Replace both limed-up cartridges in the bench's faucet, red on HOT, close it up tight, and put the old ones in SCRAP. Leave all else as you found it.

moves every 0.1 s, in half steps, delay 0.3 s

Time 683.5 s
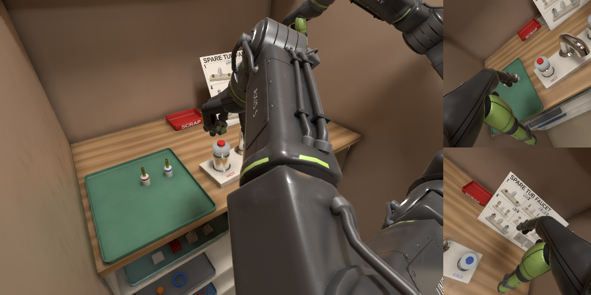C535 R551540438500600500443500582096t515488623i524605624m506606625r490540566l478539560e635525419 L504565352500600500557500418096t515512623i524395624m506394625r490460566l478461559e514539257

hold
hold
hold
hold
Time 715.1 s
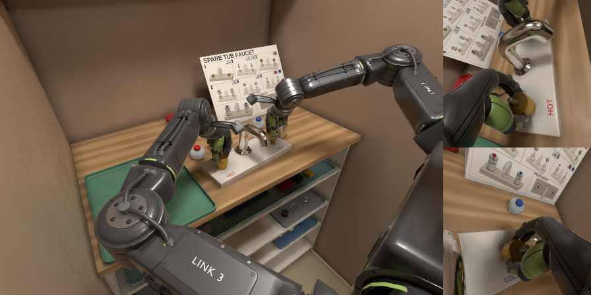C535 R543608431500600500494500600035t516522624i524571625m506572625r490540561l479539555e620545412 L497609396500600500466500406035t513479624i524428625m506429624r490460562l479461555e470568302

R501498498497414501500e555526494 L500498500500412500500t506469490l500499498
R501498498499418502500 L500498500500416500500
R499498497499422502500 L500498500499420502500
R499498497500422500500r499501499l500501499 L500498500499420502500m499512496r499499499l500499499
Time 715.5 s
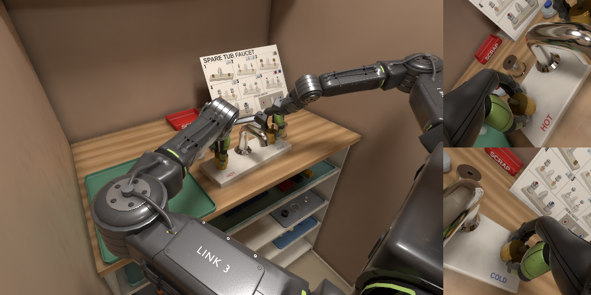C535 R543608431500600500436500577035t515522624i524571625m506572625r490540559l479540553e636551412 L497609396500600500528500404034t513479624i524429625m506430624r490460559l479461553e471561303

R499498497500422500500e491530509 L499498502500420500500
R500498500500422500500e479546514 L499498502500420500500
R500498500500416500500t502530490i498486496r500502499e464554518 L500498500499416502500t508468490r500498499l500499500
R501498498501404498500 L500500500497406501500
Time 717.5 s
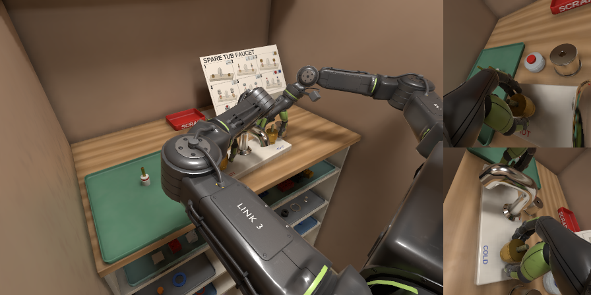C535 R543608431500600500400500491050t515514624i524578625m507579625r490542557l478541552e639565413 L497609396500600500595500469049t513486624i524422625m505422625r490458557l478458552e486558320

R498496499502586501500r500501503l500500502 L499498497501584498500r500500502
R499496497502592501500r500500502 L499498497499590497500r500500502e468512457
R499496497500592500500r500500502 L499498497499592497500r500500502l500500502
R498496499500588500500r500499501l501500501 L501496498501588498500r500500502
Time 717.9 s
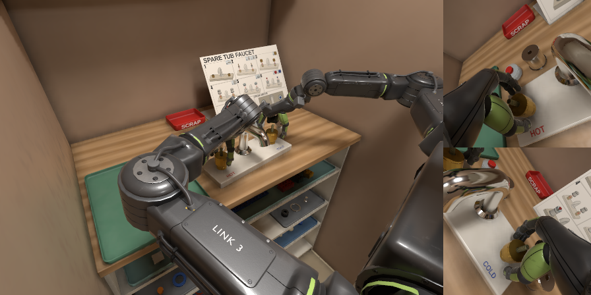C535 R543608431500600500414500550055t515512624i523582625m507581625r490541563l478540557e641562413 L497609396499600500559500419055t515488624i524419625m506418625r490460563l478461556e475559308

R500498500501584498500r500499501 L501498498501584498500
R501498498501584498500e417482505 L501498498501584498500l501500502
R501498498501584498500l500499501 L501496498501584498500
R501496498501586498500e414486497 L499496497501586498500
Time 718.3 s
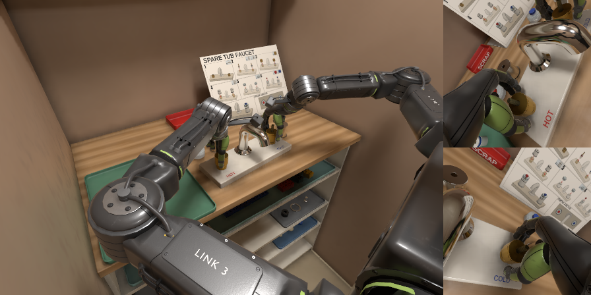C535 R543608431499600500464500593054t515512624i523582625m507581625r490541565l478540559e630559415 L497609396499600500496500400054t515488624i524419625m506418625r490460565l478461558e470564301

R500498496499588497500e416470489 L501498498501588498500e543528560
R500498496499588497500e419450479 L501498498501590498500
R502496496501564498500e442462482 L502498496501566498500
R501496498500526500500 L502496496502526501500
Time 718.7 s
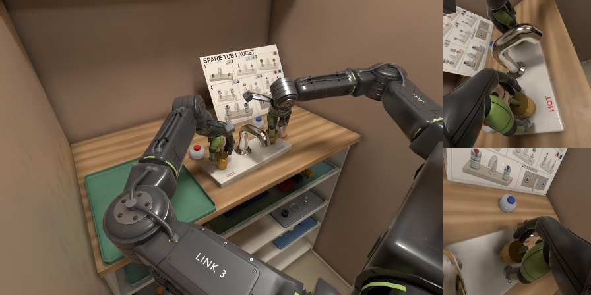C535 R543608431499600500527500596054t515512624i523582625m507581625r490540566l479539560e613556415 L497609396500600500437500422054t515488624i524419625m506418625r490460566l479461560e473571306

hold
R500496496500500500500
hold
Rt500503500i500498500m500498500 L498498499500500500500t500498500i500502500m500502500
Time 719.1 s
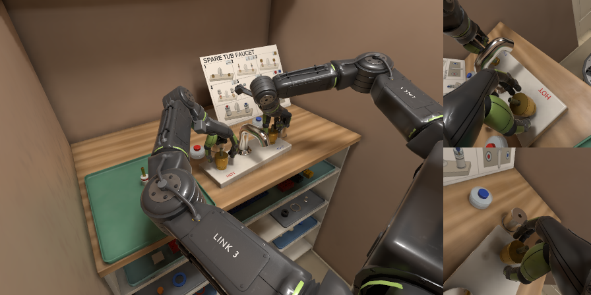C535 R543608431500600500567500574054t515512624i523582625m507581625r490540566l479539560e602549412 L497609396501600500409501458054t515488624i524419625m506418625r490460566l479461560e481572317

Rt500512500i500488500m500488500 Lt500488500i500512500m500512500
R501498498500498500500t500512500e497490496 L502498496500498500500
Rt500511500i500489500m500489500e496484494 Lt500489500i500511500m500511500
Rt500502500i500502500m500501500l500500499 Lt501498499i500500499m500499499
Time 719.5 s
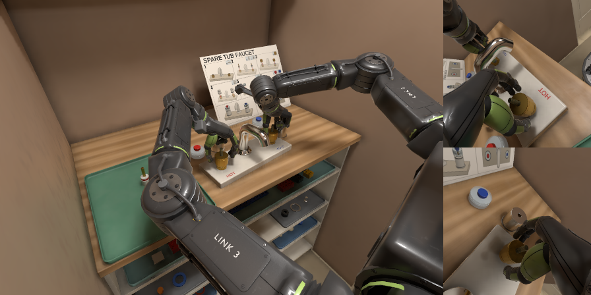C535 R543608431500600500567500574054t515513624i523581625m506581625r490540566l479539560e602549412 L497609396500600500409500457054t515488624i524419625m506419625r490460566l479461560e481572317

R499498497500474500500t501512497i499498499m500498498r500501498l501501498e513492500 L499498497500474500500t502489498i499503499m500502499r500499498l500500498
R499498497500434500500t502520495i499494498m499494497r500500497l501500497 L499498497499434502500t503480495i499507498m500506497r500500497
R502498496500412500500t502521494i499492498m499491497l501501497 L501498494499412502500t503478494i499509498m500508497l501500497
R504496497500410500500t501522494i499489498m500488497r500500497 L503498495500410500500t503477494i499513497m500510497r500500497
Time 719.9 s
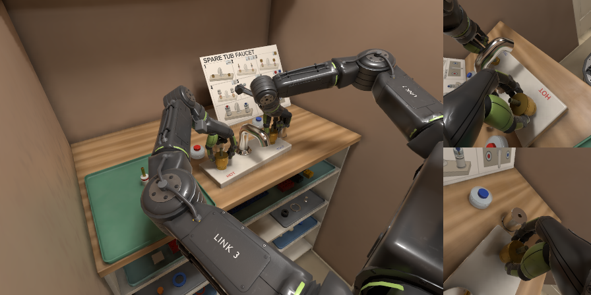C535 R543608431500600500566500575038t515519625i524572626m507572626r490540566l478539560e602547411 L497609396500600500410500457038t514481625i524428626m506428626r490460566l479461560e481572317

R503496499500414500500t500521495r500500497l501500498 L504498497500412500500i498514497m500511497r500500497l501499498
R503496499499416502500t499521495l500500498 L503498499500414500500t505479495r500500497l500500498
R501496498499416502500r500500497l500500498 L503500499500414500500r500500497l500500498
R501498498499414502500t498522494l500500498e574524495 L501500498499412502500
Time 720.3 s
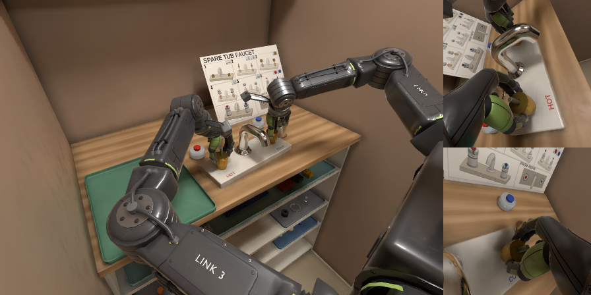C535 R543608431500600500515500599036t517522624i523572625m506573625r490540563l479540556e615547413 L497609396500600500448500415035t513478624i524427625m506428624r490460563l479461557e471572304

R501498498499410502500 L501500498499412502500t505477494i499512498m500509497r500499497l500499498
R501498498499408502500r500501498l500501498 L501500498501408503500
R503498499499412502500 L503500499501412503500
R503498499499418502500 L503500499499416502500t506477494r499499498l500499498
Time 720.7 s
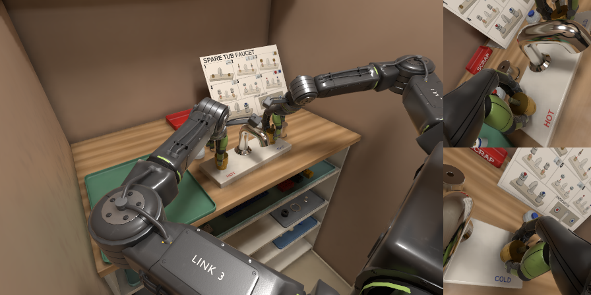C535 R543608431500600500453501588036t516522624i523571625m506572625r490540559l479540554e632552413 L497609396501600500509500400035t513479624i524428625m506430624r490460560l479460554e470565301

R500498500500422500500i499490498r499501498l500501499e509514500 L500500500497420501500
R500498500500422500500 L500500500499422502500
R500498500499420502500e481534511 L501500498499420502500r500498499
R500498500498418499500r500502499l500501499e465552516 L501500498498416499500
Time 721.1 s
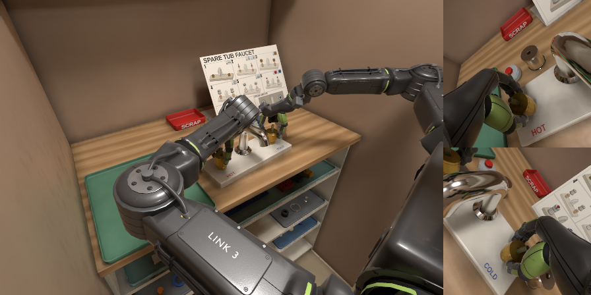C535 R543608431500600500409500541036t515522624i523571625m506573625r490541558l479541552e641557412 L497609396500600501568500427035t513479624i525429625m506430624r490459558l479459553e476561310

R500498500498406499500 L502500501498404499500
R500498500497408501500 L503500499497408501500e581498557
R498498499497444501500e453518509 L501500498497446501500
R498498499500482500500 Lt508477494i498511497
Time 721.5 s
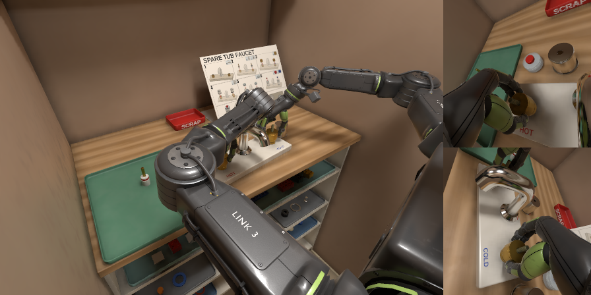C535 R543608431500600501402500482036t515522624i524571625m506573625r490542556l478542551e637564414 L497609396501600501598500479035t513479624i524429625m506430624r490457556l478458551e487561321

R499498497 L501500498500496500500
hold
hold
Rt499514497i499494499m500492498 L501500498498502499500t504485497i499508498m500506498
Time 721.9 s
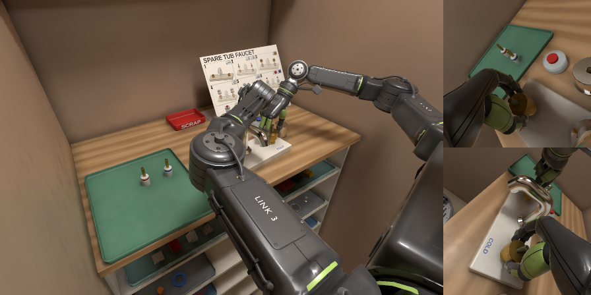C535 R543608431499600500419499442036t516522624i524572625m506573625r490543556l478542551e628568416 L497609396500600500598500521035t513479624i524429625m506430625r490457556l478458551e497560329

R499498497500510500500t500503500i500498500m500498500 L499500497498510499500t501496500i500502500m500502500
R499498497501546498500t500498500i500502500m500501500 L498500499500544500500t500502500i500499500m500499500
R501498498501582498500t500497500i500504500m500504500 L498500499500580500500t500503500i500497500m500496500
R501498498500592500500t500494500i500507500m500507500r500499501l500499501e559486485 L499498497500594500500t500506500i500493500m500493500r500501501l500500501
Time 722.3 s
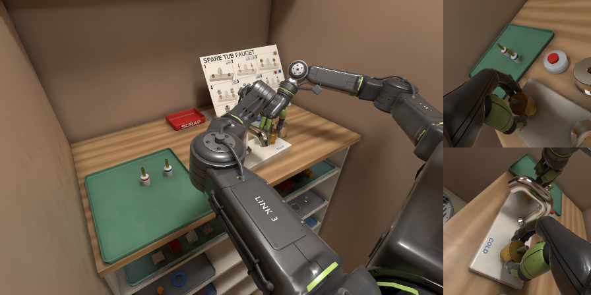C535 R543608431500600500419500442036t516522624i524571625m506573625r490543556l478542551e628568416 L497609395500600500598500522035t515479624i524428625m506429625r490457556l478458551e498561329

R499498497502588501500t500492500i499509500m500509500r500498504l500498503 L499496497500590500500t500508500i500491500m500490500r500502504
R500496496502586501500t500494500i500506500m500506500l501498505 L499496497500586500500t500506500i500494500m500493500r500501503l501502505e445496445
R500496496502584501500m500502500r500498506l501497504 L499498497501584498500t501503500r500501507l500501503
R499496497500584500500r500500504l501499505 L499496497501584498500r500501505l501503504
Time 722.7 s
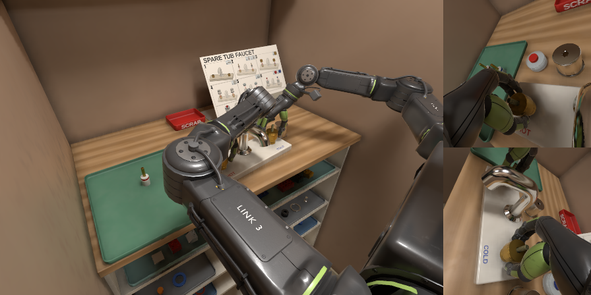C535 R543608431501600500401501488043t515518624i524576625m506577625r490543556l478542551e638566414 L497609396500600500596500472042t515483624i524425625m506426625r490457556l478458551e486559320

R498498499500588500500r500500503 L498498499500588500500t500499500r500500504l501502503
R498496499502594501500r500500502l500501503 L498498499498592499500r500500502e467512454
R499496497502594501500r500500502l500500502 L499498497499592497500r500500502l500500502
R499496497500590500500r500500502 L498496499501588498500e486520479
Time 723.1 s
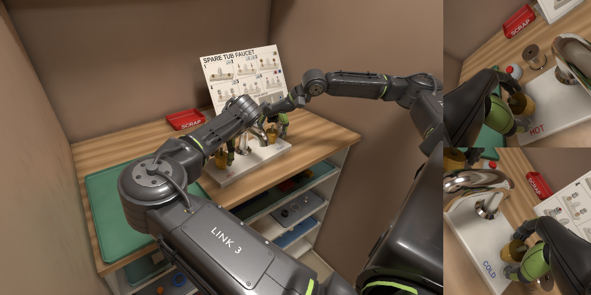C535 R543608431500600500413501550055t515512624i524582625m506582625r490540562l479539556e641563413 L497609396500600500559500420055t515488624i524419625m506419625r490459563l478460555e475561308

R500498500501586498500r500500502 L500498500501584498500
R500498500501586498500e414484506 L500496500501586498500l500499501
R499498497499586497500 L501496498502586496500r500500501
R500498496499586497500e417476496 L499498497501588498500e527522543
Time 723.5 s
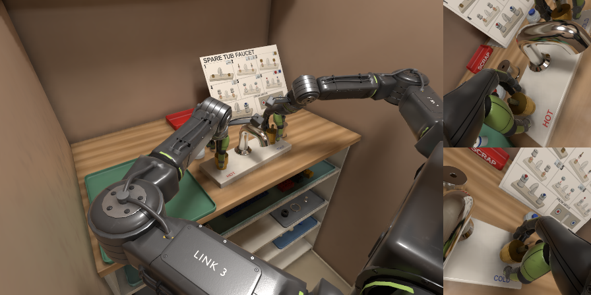C535 R543608431499600500465500594055t515512624i524582625m506582625r490541564l478539559e630561415 L497609396499600499495499400054t515488624i524419625m506419625r490459565l479462558e470564301

R500500496499588497500e415458486 L501498498501590498500
R501498498501588498500e421446478 L500496500503588499500
R502496496501560498500 L501498498502560501500
R502494496500522500500e479488494 L504496497500524500500
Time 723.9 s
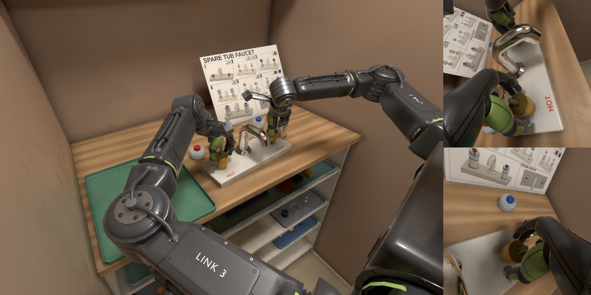C535 R543608431499600500529500596055t515512624i524582625m506582625r490541566l478539560e613557415 L497609396500600500436500423054t515487624i524419625m506419625r490459566l479461559e473570306

hold
L500498496
hold
hold
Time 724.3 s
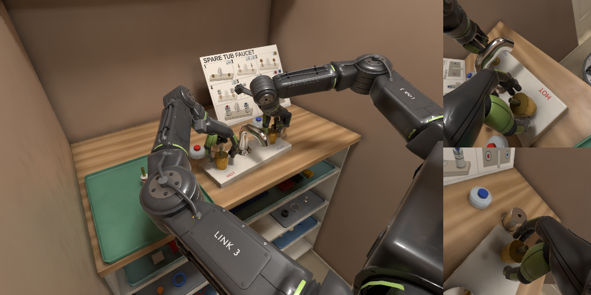C535 R543608431500600500567500574055t515512624i524582625m506582625r490541566l478539560e602550412 L497609397501600500409501458054t515487624i524419625m506419625r490459566l479461559e481570317

hold
L499498497
hold
hold
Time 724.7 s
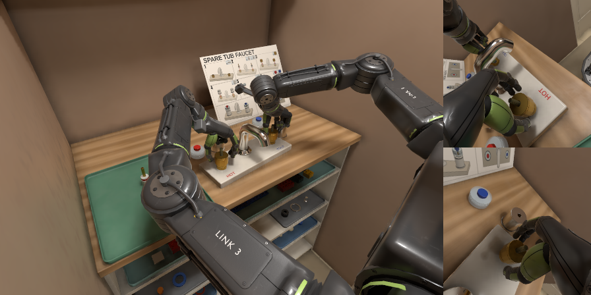C535 R543608431500600500567500574055t515512624i524582625m506582625r490541566l478539560e602549412 L497609396500600500409500458054t515487624i524419625m506419625r490459566l479461559e481570317

R499498497t500504500i500496500m500496500 L500498496502498501500t500496500i499504500m500503500
R499498497500498500500t500512500i500488500m500488500e496490495 Lt500488500i499512500m500511500
Rt500512500i500488500m500488500e496484494 Lt500488500i500512500
R499496497500494500500t500511500i500490500m500493500 L501496498500494500500t500490500i500510500m500511500
R501496498500462500500t500504499i499499500m500498499e524490501 L501496498499462502500t501496499i500501500m500499500r500500499
R501498498500426500500t501513497i499495498m500494497r500500497l501500498 L500498496499424502500t502487497i499504499m500502499r500500497l500500498e448492440
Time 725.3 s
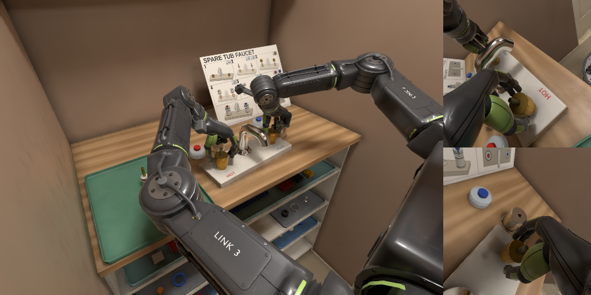C535 R543608431500600500566500575047t515516624i524577625m506578625r490541566l478539560e602549412 L497609396500600500410500457046t515484624i524423625m506422625r490459566l479461559e481571316

R500496496500412500500t501522494i498492497m500491496 L501498494500412500500t502484496i499505498m500501498l501500497e449476429
R500496496500416500500i499491498l501500497e576516510 L502498496501414498500t502484496i498508498m500505498r500500497
R501496498499418502500t500522494i499488497m500488496r500500497l501500497 L501498498500416500500t503483496i498510498m500507498r500500497l501499497
R501496498499420502500i499488498 L501498498500418500500t504481495i498510498r500500497
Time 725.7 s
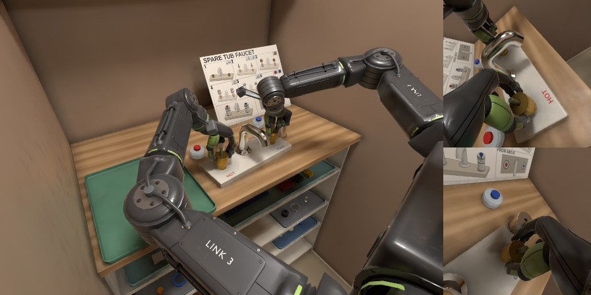C535 R543608431500600500542500591037t516520625i524572625m506572625r490541565l479539559e608546412 L497609396499600499426499433037t514479624i524427626m506427625r490459565l478461559e475570309

R501496498500420500500r500500497l500500498 L501500498500418500500m500507498r500500497l500500498
R501496498500418500500r500500497l500500498e571520493 L501500498502416501500t504478495i499513498m500509498r500500497l500500498e507488513
R501498498499414502500 L501498498502412501500l500500498e513518527
R502498496499410502500m499488497r500501497l500501498 L499498497500408500500r500499497l500499498
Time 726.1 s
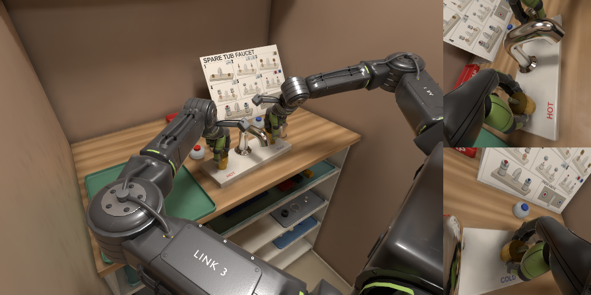C535 R543608431500600499480501598036t516522624i524572625m506572625r490540561l479539556e625550413 L497609396500600500480500402035t514478624i524427625m506428624r490459561l479460555e470562300

R502498496499414502500 L499498497500412500500
R501498498497420501500 L499498497499416502500
R501498498498422499500r499501499l500501499 L499500497497418501500t505477494i498512497r499499499l500499499
R501498498498422499500 L499500497497420501500e554486557
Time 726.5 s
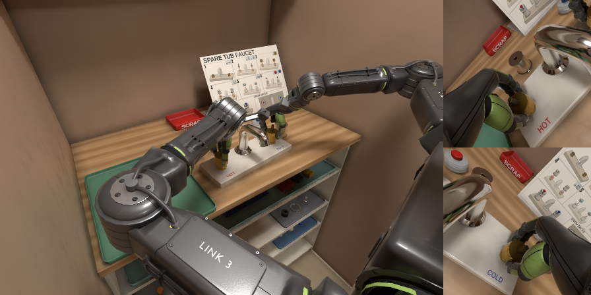C535 R543608431500600500424500565035t516522624i524572625m506572625r490540558l479539553e639555412 L497609396500600500543500410035t514478624i524428626m506429625r490459558l479460553e473560305

R501498498498422499500e478536511 L499500497499420502500
R501498498498416499500t500522494r500501499l500501499e462554517 L499500497499414502500r500499499
R501498498498404499500 L499498497498404499500
R501498498496410500500 L500500496498410499500
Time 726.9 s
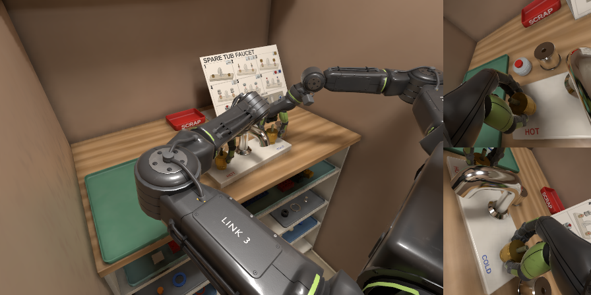C535 R543608431500600501401500511035t516522624i524572625m506572625r490542557l478541552e641559412 L497609396500600500587500451035t514479624i524428625m506429625r490458557l478459552e482558316

R500498496496450500500 L500500496497448501500
R500498496498486499500
Rt498521494r500501500
hold
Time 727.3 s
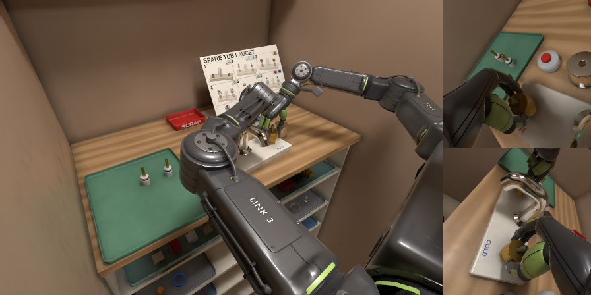C535 R543608431499600500415500447035t516522624i524572625m506572625r490542556l478542551e630567416 L497609396500600501599500515035t514479624i524428625m506429625r490457556l478458551e496559327

hold
Rt500518496i499490498m501490497 Lt505480495i498510498m500507498
R499498497501508498500t500508499i500496499m500496499 L500500496498508499500t502491498i499504499m500503499
R499498497501544498500t501499500i500501500m500501500 L499500497499544497500t500501500i500499500m500499500e467488476
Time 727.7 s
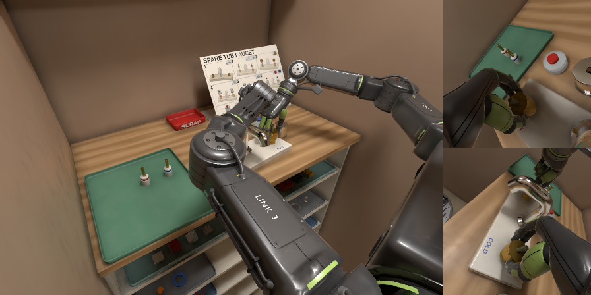C535 R543608431499600500418499442035t515522624i524572625m506572625r490543556l478542551e628568416 L497608396499600501598501521035t514479624i524428625m506429625r490457556l478458551e498560329

R501498498501582498500t501498500i500503500m499503500 L499500497499580497500t499503500i500497500m500497500
R501498498502592501500t501496500i499505500m499505500 L497498496500592500500t500504500i500495500m500495500
R499498497502588501500t501491500i499509500m500508500r500498503l501498502 L499498497500588500500t500508500i500491500m500490500r500501502l500501501
R499496497500586500500t500492500i499508500r500499503l501498503 L499498497498586499500i500493500m500492500r500502506l501502505e445498445
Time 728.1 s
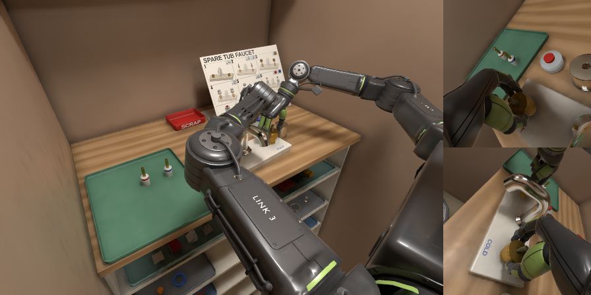C535 R543608431500600500411500455037t514520624i524572625m506573625r490543556l478542551e631567415 L497609396500600501600500507037t514480624i524427625m506428625r490457556l478458551e494558326

R497496496500584500500t500495500i500505500m501504500r500498506l501498506 L499498497498584499500t501504500i500496500l500501504
R499496497502584501500i500501500 L499498497501584498500r500501503l500501503
R499496497502586501500 L499498497501586498500r500500502l500500502e458518450
R499496497502590501500r500500502l500500502 L499500497499588497500r500500502e468512457
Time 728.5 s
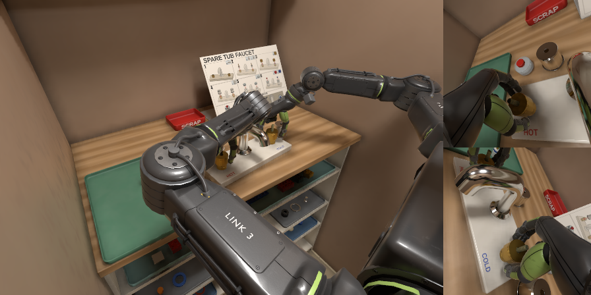C535 R543608431501600500402501521053t515513624i523581625m505581626r490542558l479540553e641565413 L497609396500600500582500443052t514487624i524419625m506420625r490459558l478460553e481557314

R499496497500590500500r500500502l500500502 L499498497499588497500
R498498499500586500500r500500502 L499498497501586498500r500500502l500500502e482528478
R498498499501584498500r500500502 L500498500501584498500r500500502
R501498498501584498500l500500501 L500498500499584497500r500500502
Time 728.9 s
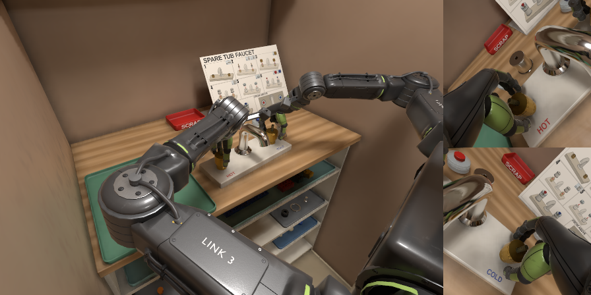C535 R543608431500600500435500576055t515512624i523582625m506582626r490541563l479539557e637563414 L497609396500600500530500405054t515488624i524419625m506418625r490459563l478460557e472560303

R501498498501584498500r500499501e416490502 L501498498499584497500l501500501
R499498497499584497500r500499501e417478496 L501494498501586498500e527542543
R500498496499588497500e414460488 L501496498503588499500
R502498496499590497500e418448481 L499498497501590498500
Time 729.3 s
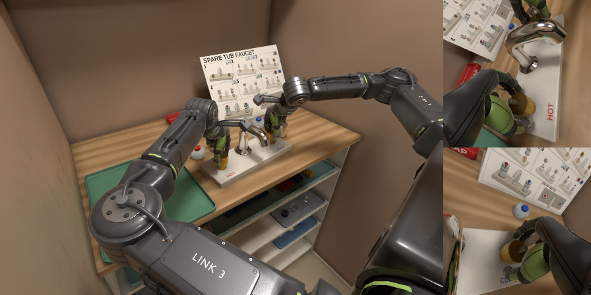C535 R543608431499600500494500600055t515512624i523582625m506582626r490541565l479539559e622560416 L497609396500600499467499406054t515488624i524419625m506418625r490459565l478460558e470567302

R501494498501568498500e440458481 L499498497501568498500
L504498497502532501500l500501501
R502496496500506500500 L502498496
hold
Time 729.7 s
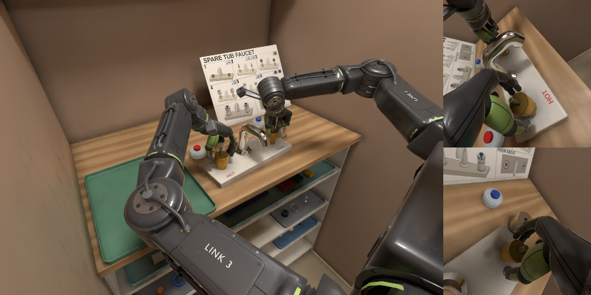C535 R543608431500600500557500582055t515512624i523582625m506582626r490540566l478539560e605552413 L496609396500600500416500446054t515488624i524419625m506418625r490459566l479460559e478572313

Rt500501500i500499500m500499500 L499498497500498500500t500498500i500501500m501501500
R499500497t500512500i500488500m500488500 Lt500488500i500512500m501511500
R499500497500498500500e495492497 L499498497500498500500t500488500
R499498497t500512500i500488500m500488500e496486495 Lt500489500i500512500m500512500
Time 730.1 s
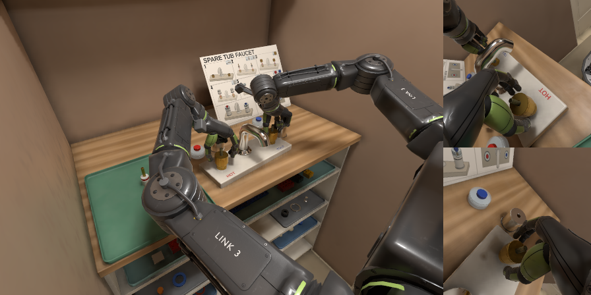C535 R543607431500600500567500574055t515512624i523582625m506582626r490540566l478539560e602550412 L497609396500600500409500458054t515488624i524419625m506418625r490459566l479461560e482571317

Rt500502499i500500499m500499499e496486495 L500498496t500499500i500500499m500499500
R499496497500476500500t501510498i499497499m500496498r500501498l501500498 L500500496500476500500t501490498i499504499m499501499r500500498l500499498
R499496497500438500500t501519495i499493498m500492496r500500497 L500500496499436502500t502482496i498507498m499504498r500500497l501500497
R500496496500414500500t501522495i499490498m500490497l501500497e571494507 L501498494499414502500t502488498i499505499m500503499l501499497
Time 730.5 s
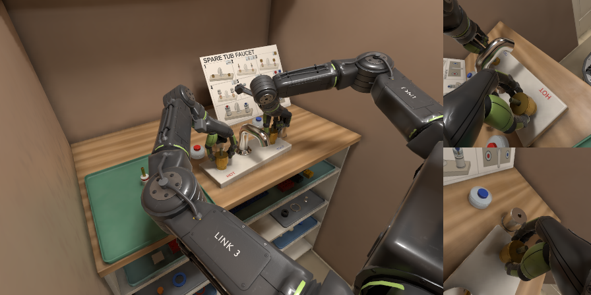C535 R543608431500600500567500575038t515519625i524572626m506572626r490540566l478539560e602548412 L497609397500600500410500457037t515480625i524427626m507428625r490459566l479461560e481571317

R502496496499412502500t501523494i499489497m500488496r500500497 L503498495500412500500t503489498i499506499m500503499r500500497l501499497
R502496496499414502500i499488498r500500497l501500497 L502498496500414500500t504487497i499508498m500505498r500500497
R502496496499416502500r500500497 L502498496502414501500t505484496i499510498m500506498l500500498
R502496496500416500500r500500497l500500498 L502498496502414501500t505482496m500507498r500500497l500500498
